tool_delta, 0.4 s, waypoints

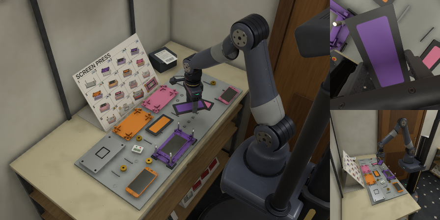R 114 1036 1071, 2 100 -3, -28 4 96, 69. Base. Camera 1153, 0 71 71, 100 1 0

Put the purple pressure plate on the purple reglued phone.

R578408478496500450495 B500500500
